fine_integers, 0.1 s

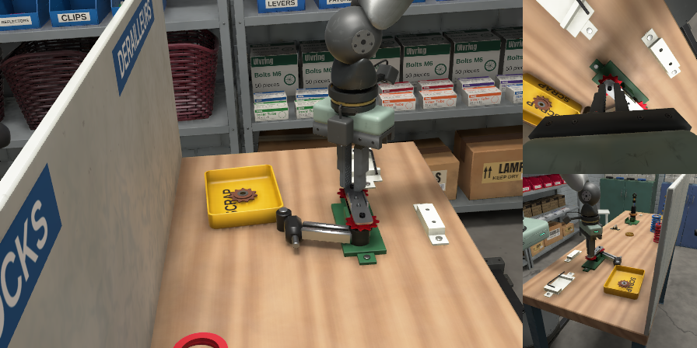R 520 -46 62, 0 0 -100, -77 64 0, 14. Camera 662 826 529, 0 -89 -46, -100 4 -6
51996,-4568,6246,13245,-28460,19,1368

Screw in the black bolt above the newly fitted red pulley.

52015,-4577,6177,19474,-24626,25,1368
